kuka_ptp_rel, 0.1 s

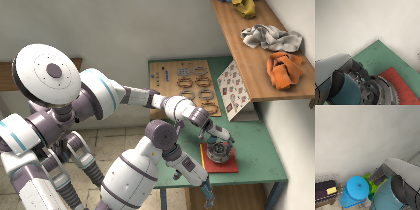R joints 108 14 -58 105 52 -114 70, 687 100 458, 0 1 -100, 100 0 0, 119, tips 21 -14 152, 30 130 154, 6 130 155. L joints 12 47 19 123 25 -90 49, 541 562 97, 1 -1 -100, -75 -66 0, 73, tips 21 -13 154, 35 -107 155, 8 -106 155. Torso joints 474. Base. Camera 959 -336 1351, -50 52 -69, 75 66 -4

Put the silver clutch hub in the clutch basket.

R: PTP_REL {A1 0.01, A2 -0.03, A3 -0.02, A4 -0.05, A5 -0.01, A6 0.02, A7 -0.01}
L: PTP_REL {A1 0.02, A2 0.00, A3 -0.01, A4 -0.05, A5 0.01, A6 0.02, A7 -0.02}
L: GRIP(82.9)
L: SET_thumb({thumb_x -1.0, thumb_y 0.9, thumb_z 0.0})
L: SET_index({index_x -1.0, index_y -1.1, index_z 0.0})
L: SET_middle({middle_x 0.9, middle_y -0.1, middle_z -0.2})
